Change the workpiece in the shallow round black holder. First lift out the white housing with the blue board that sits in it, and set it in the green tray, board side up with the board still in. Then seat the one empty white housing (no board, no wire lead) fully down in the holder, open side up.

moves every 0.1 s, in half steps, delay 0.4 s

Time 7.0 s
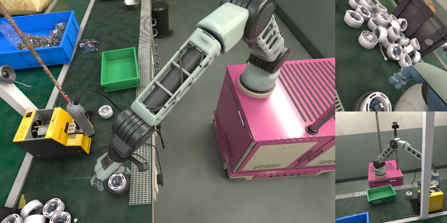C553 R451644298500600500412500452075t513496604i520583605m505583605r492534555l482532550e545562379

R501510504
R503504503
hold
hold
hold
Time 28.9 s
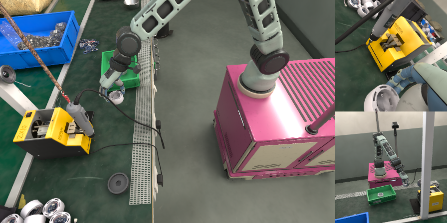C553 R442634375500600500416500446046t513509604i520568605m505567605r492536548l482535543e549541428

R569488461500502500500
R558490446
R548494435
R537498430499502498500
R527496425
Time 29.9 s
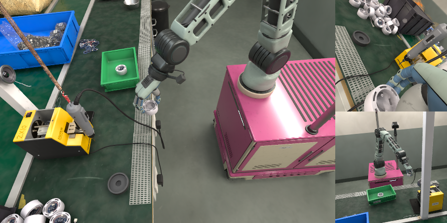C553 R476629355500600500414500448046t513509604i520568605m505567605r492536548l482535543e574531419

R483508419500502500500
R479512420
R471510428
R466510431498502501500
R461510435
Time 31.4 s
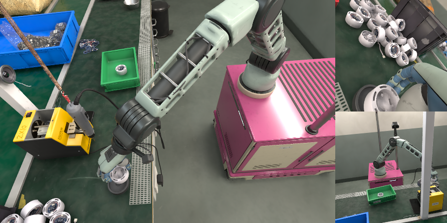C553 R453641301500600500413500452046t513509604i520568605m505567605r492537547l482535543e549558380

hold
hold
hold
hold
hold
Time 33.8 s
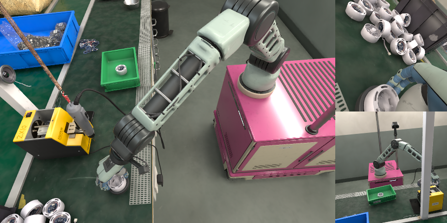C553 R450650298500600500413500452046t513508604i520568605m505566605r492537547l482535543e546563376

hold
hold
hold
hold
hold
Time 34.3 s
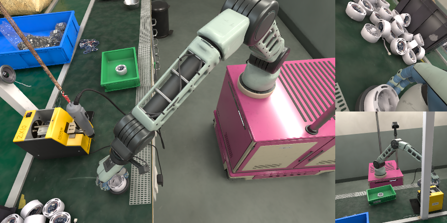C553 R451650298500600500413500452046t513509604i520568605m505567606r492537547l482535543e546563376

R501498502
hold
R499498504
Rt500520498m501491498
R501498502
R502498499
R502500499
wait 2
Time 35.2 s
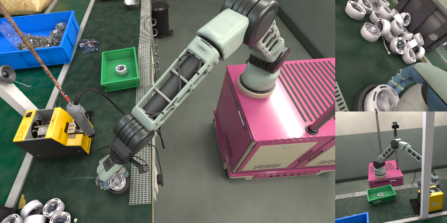C553 R450650299500600500413500452046t513508604i520568605m505566606r492537547l482535543e546563377

R502498499
R502500499t502520497
R500500500
hold
hold
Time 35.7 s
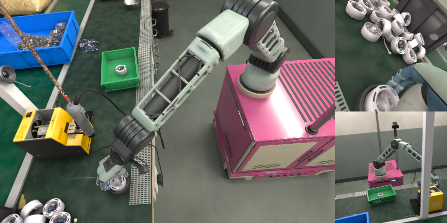C553 R450650298500600500413500451046t512508605i520568605m506567606r492537547l482535543e546564376

R502500499
R503500501
R503502501
hold
hold
R503498501
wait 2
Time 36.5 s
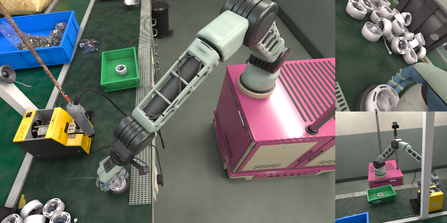C553 R450651298500600500413500451046t513508605i520568605m506567606r492537547l482535543e546564376

hold
Rt503520497m499491498
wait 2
R501496502
Rt501519498i499490499
Rt500509499i499495499m500496499
R502498499t499500500i500501500m500501500
Rt500498500i500502500m500502500
Rt500498500i500503500m500503500
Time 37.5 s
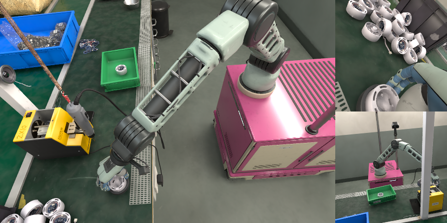C553 R450651298500600500413500451046t514509605i520568605m505566606r492537547l482535543e546564376

Rt500497500i500503500m500504500
Rt500493500i500508500m500510500r500499502l500499502
Rt499487500i500512501m500516500r500499503l500498503
Rt499490500r500498505l501498505
Ri500506499m500507499r500500503
Rr500499505
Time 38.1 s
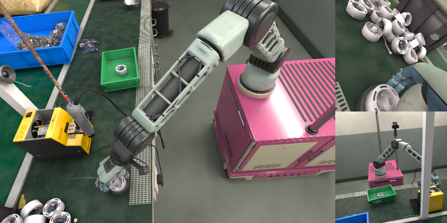C553 R450651298500600500413500451057t514503605i520574605m505573606r492536547l482535543e546564376

Rr500499503l500500502
Rr500499503
hold
hold
R501492502t500496499i500507498m501504501
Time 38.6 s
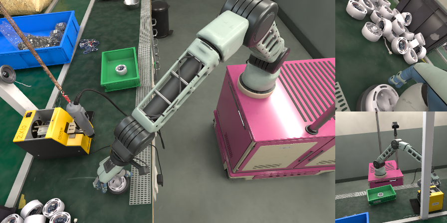C553 R450651298500600500413500451078t513493604i520582607m505586605r492534554l482533549e546564376

R501488502
R503476503i500506498m500503500
R505464502
R504452501
R504450501
R512442504
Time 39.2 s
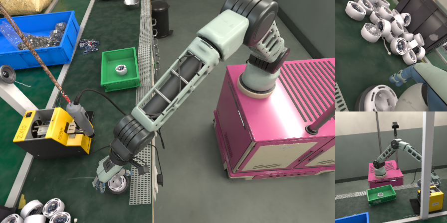C553 R450650298500600500413500452081t512490604i520588605m506589606r492534556l482533550e546564376

R521438506
R528440507
R531444510
R534446512
R537450510
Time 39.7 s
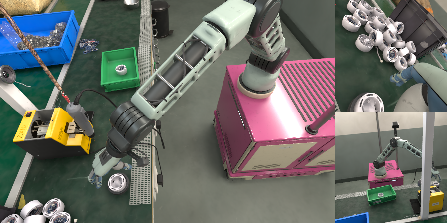C553 R453635299500600500413500451081t512490603i520587605m505590605r492534556l482533550e550558380

R537456510
R537462510
R535468509
R530476509
R523484505
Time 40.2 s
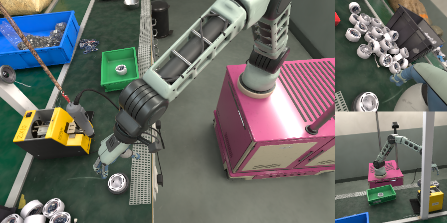C553 R461622301500600500413500452081t512490603i520587605m505590605r492534556l482533550e557551384

R514488504
R508494504
hold
R503496501
hold
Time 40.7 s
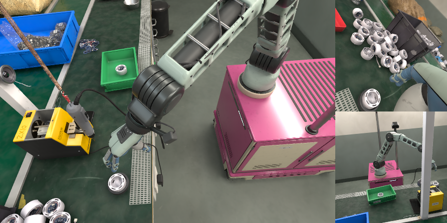C553 R469616303500600500413500451081t512490603i520587605m505590605r492534556l482533550e564545388

hold
hold
hold
hold
hold
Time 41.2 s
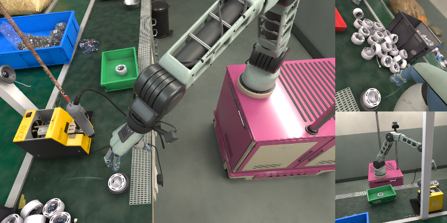C553 R469616303500600500413500451081t512490603i520587605m505590605r492534556l482533550e564545389

hold
hold
hold
hold
hold
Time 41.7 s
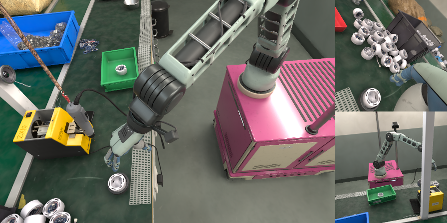C553 R469616303500600500413500451081t512490603i520587605m505590605r492534556l482533550e564545389

done
